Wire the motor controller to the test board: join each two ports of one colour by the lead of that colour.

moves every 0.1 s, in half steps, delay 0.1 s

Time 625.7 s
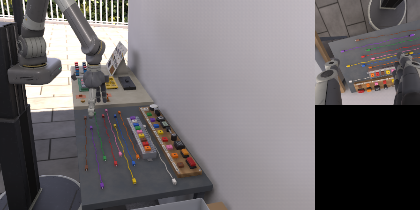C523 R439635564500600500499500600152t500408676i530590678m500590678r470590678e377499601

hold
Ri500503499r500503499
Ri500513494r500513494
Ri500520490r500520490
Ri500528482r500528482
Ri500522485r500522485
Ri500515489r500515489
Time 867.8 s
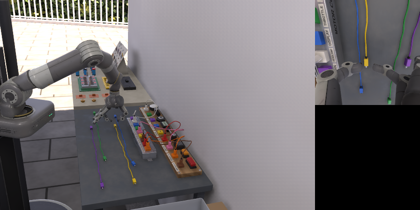C523 R449699654500600500403500476024t500476658i530625657m500523660r470622659e433576572

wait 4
R500500498
hold
hold
R502510500500498500500t500502500m500498500r500503497
R504524502500496500500t500502499i500499501m500496499r500502498
R502532502500494500500t500508496i500494505m500487494r500499500
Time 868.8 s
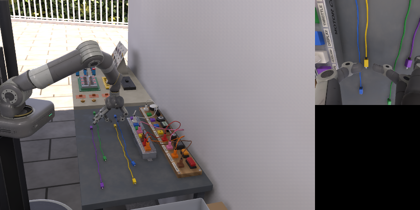C523 R449701654500600500403500475023t500476658i530625657m500522660r470622660e433577572

R500534502500494500500t500502499i500500501m500496499r500503497
R500528502t500507497i500496504m500489495r500501499
R500522500t500498502i500503497m500505503r500506494
R502516500m500505503r500503497
R500514500
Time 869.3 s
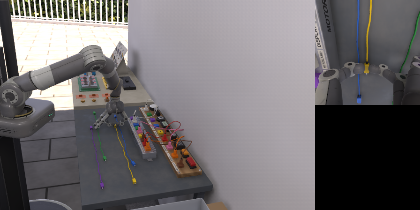C523 R450709654500600500404500472009t500481656i530622660m500513656r470619662e436582575

Ri500505496m500507505r500506495
R498510500i500505496m500508506
R496508498m500510508
R492508499i500503497m500511509
R490510497m500512509
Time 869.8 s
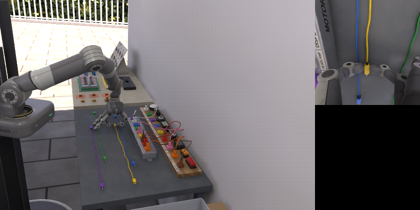C523 R449709654500600500404500472015t500478658i530624658m500517656r470624658e436582575

R490508499m500503503
R496504498m500498499
R502508500
Rm500498499
hold
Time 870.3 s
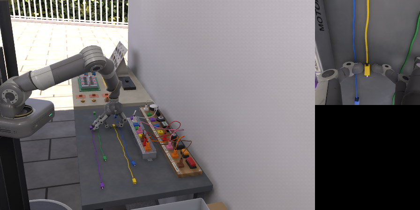C523 R448711654500600500404500472019t500478657i530625657m500521660r470624657e436583575

R502504498m500498500
hold
Rt500503500m500496500
Rt500504500m500495500
hold
Rt500504501m500496501
Rt500499500m500499500
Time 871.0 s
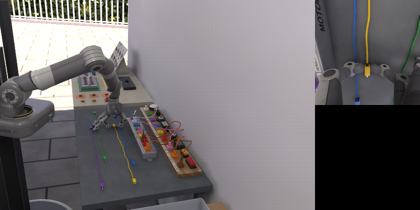C523 R448711654500600500404500472012t500481657i530625657m500516660r470624657e436583575

Rt500502499i500496503m500496498r500498502
Rt500504497i500493506m500492496r500494505
R498504500i500493506r500490508
R498502500i500492506
Ri500492506r500492506
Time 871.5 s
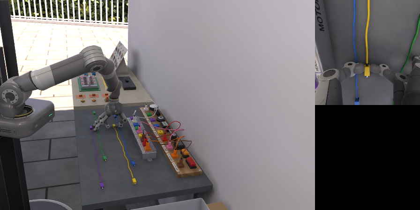C523 R448711654500600500404500472009t500482657i530620661m500514659r470620661e436583576

Rt500504499i500492506r500492506
Ri500492506r500492506
hold
R502496500i500492506m500493497r500492506
R504490500
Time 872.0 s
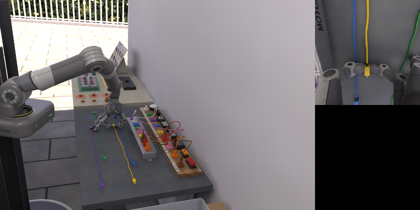C523 R448711654498600500404498472009t500482657i530616664m500514659r470616664e436583575

R502486500i500492505r500492505e497492494
R500480500i500492505r500492505
R502470500i500492505r500492505
R502462500i500492505r500492505
R500466500i500492504
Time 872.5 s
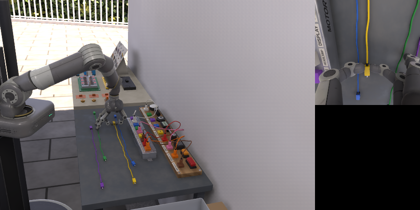C523 R448705654500600500404500472009t500482657i530605672m500514660r470605672e435580574

R498474500
R500486500
R500496500i500496501
hold
hold
hold
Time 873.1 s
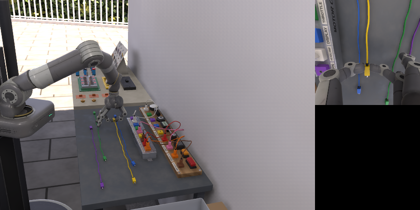C523 R448700654500600500404500472009t500482657i530594676m500514660r470600675e433576573

R502484498
R502464496
R503446486494498499500
R510438475487496495500e478464496
R518436460477494492500e475462507
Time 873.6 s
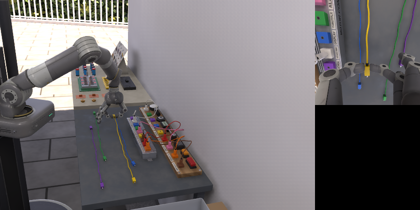C523 R449691651501600497404501471009t500482657i530594676m500514660r470600675e431572571

R526438443467490491500
R535444430463488488500
R546456415458488484500
R555468408456488482500
R563476411456488482500e492496525
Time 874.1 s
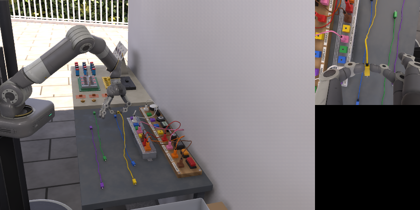C523 R459676632515593467408501461009t500482657i530594676m500514660r470600675e423561574

R572486416456488480500e503510526
R581498424458488478500e509522533
R586508439460488478500e518536540
R590518455462488480500e527550546
R584530472468490481500e530560543
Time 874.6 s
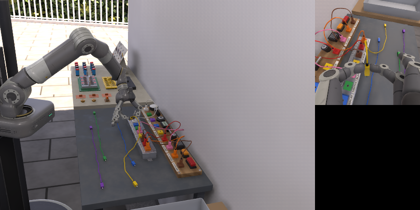C523 R481674611535570438413500451009t500482657i530594676m500514660r470600675e424564581

R571538485476492484500
R551544491487494489500
R534546495
R520540498
R508530497
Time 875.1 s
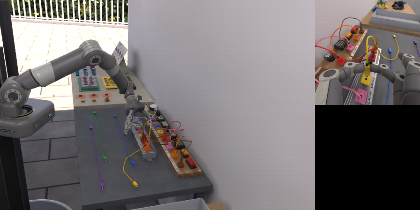C523 R496685607544556430415500447009t500482657i530594676m500514660r470600675e431579590

R502516498
R500506498500500500500
hold
hold
hold
hold
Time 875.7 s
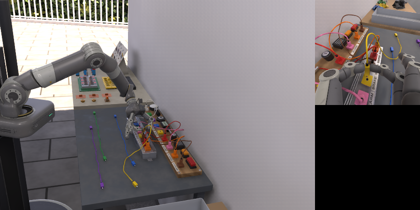C523 R497688607544556430415500447009t500482657i530594676m500514660r470600675e432582591

R498510500r500500499
R498518502m500494498
R498520502t500503499i500501500m500495498e506516503
R498516502i500502499r500498501e506516501
R496512502i500504499r500499500e504512504
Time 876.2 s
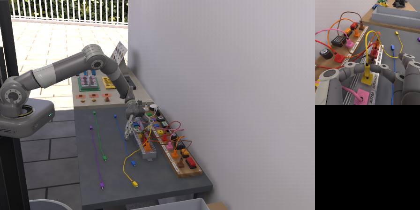C523 R497691607544556430415500447010t500482657i530595676m500515660r470599674e433585591

R496508504i500504498m500495498r500501500
R497504506i500505498r500503499
R495502509i500504498r500504498
R491500511i500504498
R491500513r500502498
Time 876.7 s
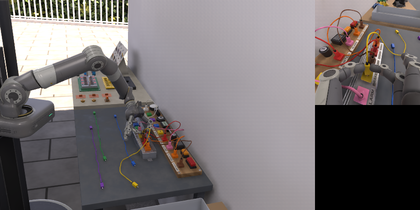C523 R496693609544556430415500447010t500482657i530601673m500515660r470601673e433586592

R491500513i500502499r500502499
R491502511i500502499r500502499
R493504509m500496498r500502499
R495504509
R498504504
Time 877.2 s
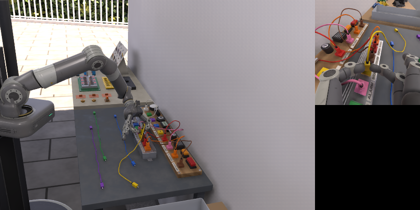C523 R493693612544556430415500447010t500482657i530604672m500515660r470604672e432586595

R502502498
R503502494
hold
hold
hold
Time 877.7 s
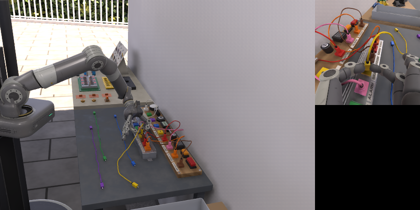C523 R494694612544556430415500447010t500482657i530604672m500515660r470604671e433587595

hold
hold
R500500500
Rt500507497i500504498m500487494r500503498
R498502498t500515492m500476485
R498506498t500521486i500499500m500467475r500499501
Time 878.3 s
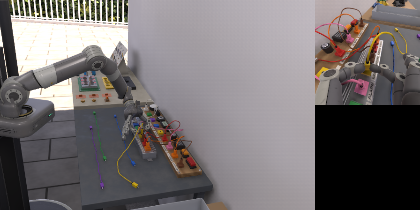C523 R493694612544556430415500447008t500482657i530606671m500514660r470606671e433587595

R498508500t500522486i500495503m500467475r500494504
R498512504i500493504r500492504
R498518504500500500500i500492504r500493503
R498522502i500495503r500495502
R498526500i500496502m500466475r500496502
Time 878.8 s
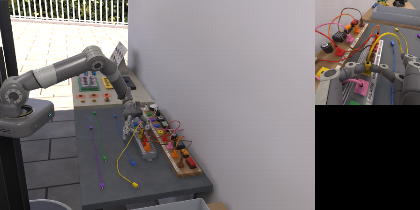C523 R493695612544556430415501447007t500483657i530599675m500514659r470598674e433587596

R502520498
R504514496
R503512494
Ri500498500
hold
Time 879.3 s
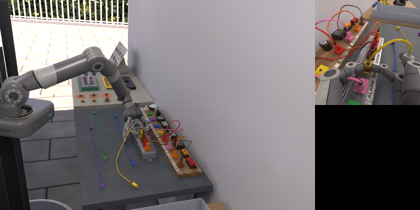C523 R493697612545556430415501447007t500484656i530596676m500514659r470595676e433589596

hold
hold
hold
hold
hold
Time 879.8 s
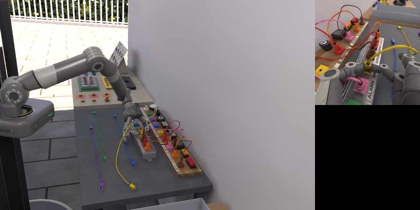C523 R493697612545556430415501447007t500484656i530594676m500514659r470595676e433589596

hold
hold
R502508496
R502506498
R500500500e504504496
R500496500
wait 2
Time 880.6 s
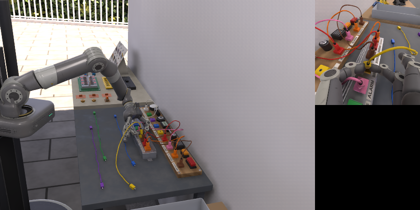C523 R493696612544556430415500447007t500484657i530594676m500514660r470595676e433589596

hold
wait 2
R500496500
R500492500
R500488500
R500490500
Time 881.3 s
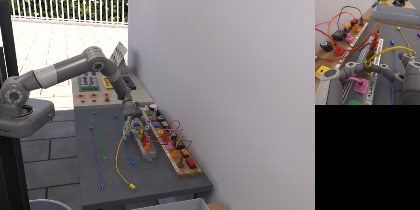C523 R493695612544556430415500447007t500484657i530594676m500514660r470595676e433588596

R500492500
R500492500
R500492500
R500492500
R500490498
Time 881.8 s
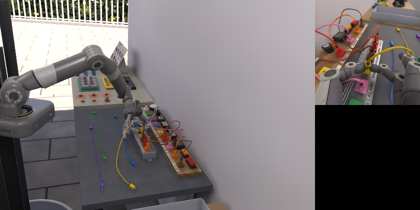C523 R493693612544556430415500447007t500484657i530594676m500514660r470595676e432586595

R500488498
R505490491
R508492483
R512494479
R514496479
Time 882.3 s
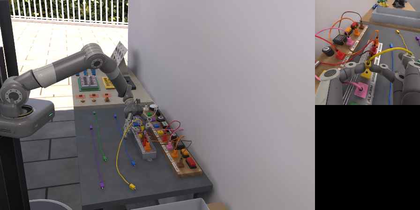C523 R494690610544556430415500447007t500484657i530594676m500514660r470595676e432584594

R509498487
hold
hold
hold
R495500507
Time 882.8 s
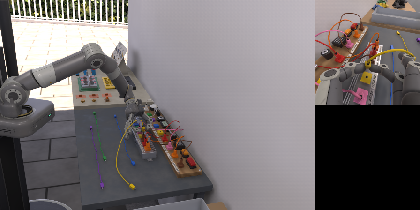C523 R496690608544556430415500447007t500484657i530594676m500514660r470595676e432583592

R488502517
R486506521
R488512519
R493516511e505518508
R498518502
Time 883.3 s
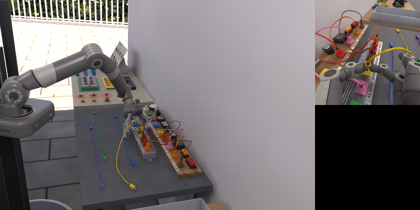C523 R493691612544556430415500447007t500484657i530594676m500514660r470595676e432585595

R500514498
R500508500
R498508502
R500508502
hold
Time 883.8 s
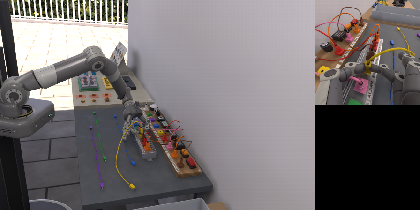C523 R493695612544556430415500447007t500484657i530594676m500514660r470595676e433588596

hold
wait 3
R500502498
R500506498
R502510498
R502512496
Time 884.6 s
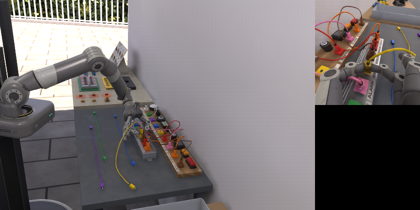C523 R493696612544556430415500447007t500484657i530594676m500514660r470595676e433588596

R502516496
R503520494
R505522491
R505524491
R505524491
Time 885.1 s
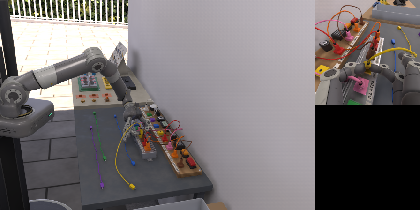C523 R493697612545556430415501447007t500484656i530594676m500514659r470595676e433589596

hold
hold
R504514496
R502506498
R500500498
R500496498
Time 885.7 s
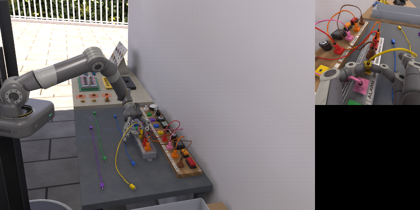C523 R493697612544556430415501447007t500484657i530594676m500514659r470595676e433589596

R500496500
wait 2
Rt500519488i500503499m500468478r500502499
Rt500511494i500515493m500481489r500514493
R502500500t500500499i500519490m500497498r500521488
Rt500496501i500521487m500504500r500517490
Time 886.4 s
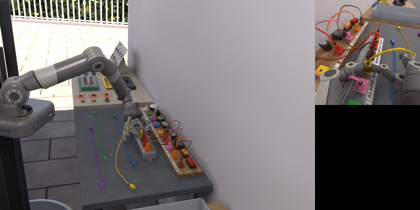C523 R493696612544556430415500447007t500484657i530599674m500514660r470598675e433588596

Ri500516489m500504500r500516489
Rt500497501i500512490r500512490
R498498498i500507494m500502501
R498492498t500499500i500504496m500500501
R498490498m500499500
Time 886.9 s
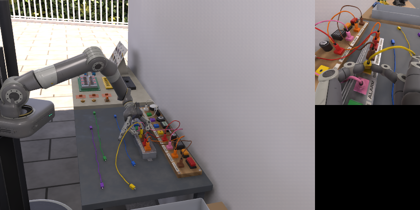C523 R493696612544556430415500447015t500480658i530621660m500518660r470623658e433588596

R498494498e502498496
R498496498t500501500i500504496e503500494
Ri500503497
hold
hold
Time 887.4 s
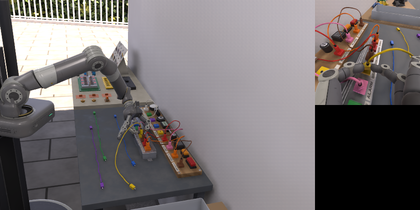C523 R493694612544556430415500447014t500480658i530621660m500518660r470625657e433587595

Rt500500501
R500500498i500503497
R498502500
hold
Ri500503497
hold
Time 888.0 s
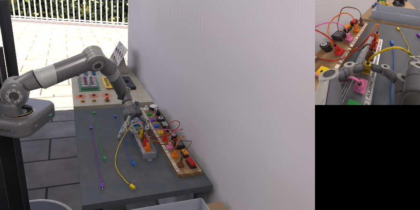C523 R492695612544556430415500447015t500480659i530619662m500518660r470625657e433587595

Rt500501499i500503497
Rt500505499i500506494m500496500
Rm500495500
Rt500502500m500495500
Rt500504498i500506495m500493497r500499501
Rt500513492i500502498m500480487r500496504
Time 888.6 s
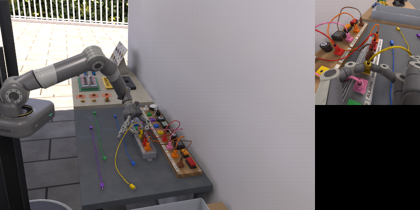C523 R492695612544556430415500447010t500482658i530619662m500516661r470625657e433587595

Rt500521486i500498502m500469477r500493506
Rt500523485i500492506m500467475r500493506
R498498500i500492506r500492506
Ri500492506r500492506
R502498498i500492505m500467476r500492506
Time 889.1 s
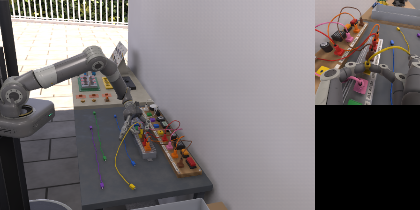C523 R493695612544556430415500447007t500483658i530614666m500514659r470616664e433587595

R504500496i500492505r500492505
R503504494i500492505r500492505
R503510494i500492505r500492505
R503516492i500493504r500492505
R505520491i500496502r500493504
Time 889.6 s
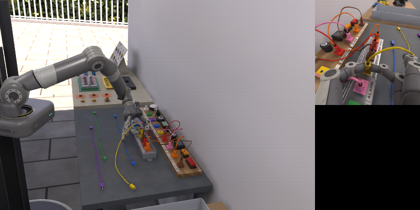C523 R493695612544556430415501447007t500484657i530602673m500514659r470604672e433588595

R505524491
R505526489i500498500
hold
Ri500497501r500498500
Ri500497501
Rr500498501
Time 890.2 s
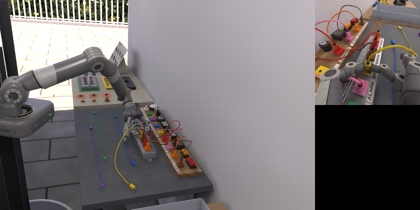C523 R493696612544556430416501447007t500484657i530597675m500514659r470597675e433589595

R503518492i500498501r500498501
R501512494
R500506498
R500502500
R498498502
hold
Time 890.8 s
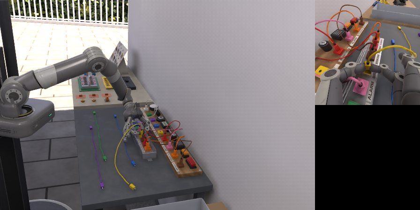C523 R493696612544557430415500447007t500484657i530595676m500514659r470595676e433588595

hold
hold
Rt500515490i500508496m500475483r500508496
Rt500502497i500520489m500493495r500519489
Rt500493500i500520488m500507500r500522486
Rt500491501i500516489m500509500r500519487
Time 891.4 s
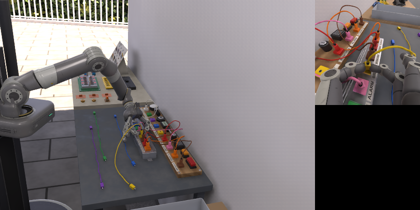C523 R493696612544556430415500447007t500483657i530602673m500514659r470602673e433588596

Rt500491501i500514489m500510501r500513491
R500498500t500495501m500506501r500508494
Rt500499500m500501501r500505496
R502500496m500499500
hold
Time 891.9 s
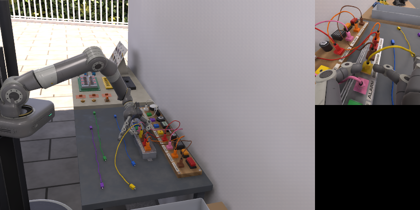C523 R493696612544556430415500447026t500474658i530624658m500524660r470623658e433588596

R498498500
R493486511
R486470521e490484505
R481448528e484468504
R477428526504498504500e477446494
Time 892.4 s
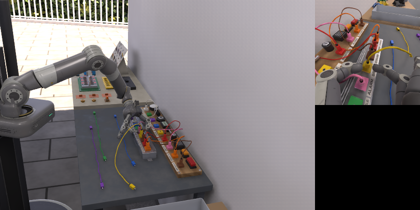C523 R492693614544556430415500447024t500475658i530624657m500523660r470625657e432586597

R477410510513490511500e475414446
R482406486522480516500
R493426467522470518500e459398394
R496454462518462516500e450410406
R498468462516460517500e450426406
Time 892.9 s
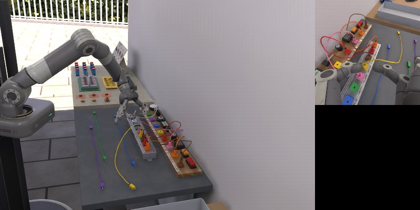C523 R487671614547569445424500435024t500475658i530624657m500523660r470625657e423563580

R500474460512460517500e458446404
R504480455510462515500e464464403
R504484457510462515500
R502488458510460517500
R501490454508460517500
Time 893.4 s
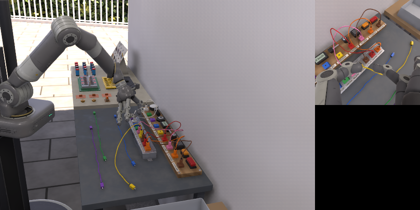C523 R487665604552581473455500411024t500475658i530624657m500523660r470625657e411549554

R503492451506458518500e472502400
R505494449504456520500e479518394
R505498447504454522500e485534393
R505498447502452522500e491548392
R505500445498452522500e498562398
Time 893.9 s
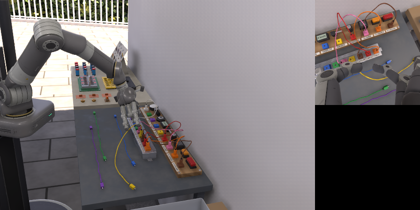C523 R487663591542591498495500400024t500475658i530624657m500523660r470625657e404551526

R504502443496450522500
R506506439494444523500
R506506435490440525500
R503510433486440525500
R504512435484440522500
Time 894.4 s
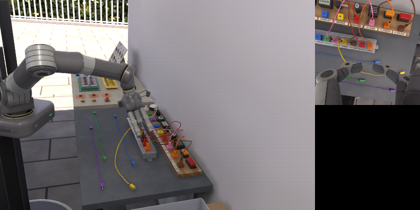C523 R488663575519598509546500411024t500475658i530624657m500523660r470625657e405570504

R504514435484438518500
R504516435483438514500e519546486
R505518433487436507500
R505520433492434503500
R503524433496434500500
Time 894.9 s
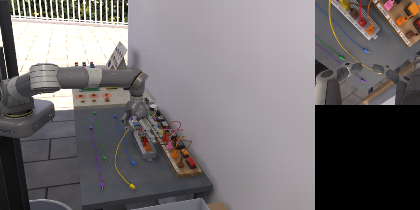C523 R489667556501600501588500453024t500475658i530624657m500523660r470625657e409584497

R503528433498436500500
R504532435498436500500e484568459
R502536438500436500500e486576463
R502542438500436500500e483572468
R504550437498442500500e483572474
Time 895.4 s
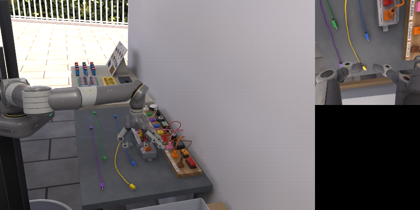C523 R490675538500600501599500515024t500475658i530624657m500523660r470625657e405602486

R504562437498458500500e484572478
R502570441498474500500e480566480
R502566456
R501556474500498498500
R501542488
